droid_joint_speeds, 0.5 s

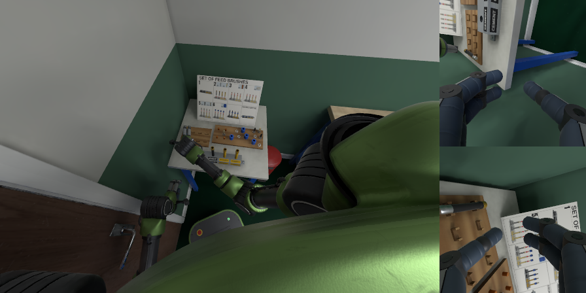R joints -30 7 98 -15 -77 51, 636 -42 143, 91 -23 -33, 26 -29 92, 25, tips 0 -21 145, 12 20 146, -12 21 147. L joints -25 -31 137 0 -98 -1, 350 93 113, 67 -33 -66, -60 29 -75, 26, tips 0 22 145, 12 -21 147, -12 -21 147. Torso joints 705. Base. Head -22 60. Camera 94 -25 845, 46 -19 -86, -38 -92 0

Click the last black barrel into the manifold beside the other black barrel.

[0.21, 0.33, -0.38, 0.69, 0.11, 0.92, 0.80, 0.000, 0.000, 0.000, 0.000, 0.000, 0.000, 0.000, 0.000, 0.000, 0.00, 0.00, 0.00, 0.00, 0.00, 0.00, 0.79, 0.000, 0.000, 0.000, 0.000, 0.000, 0.000, 0.000, 0.000, 0.000, 0.000, 0.000, 0.000, 0.000, 0.00, 0.00]
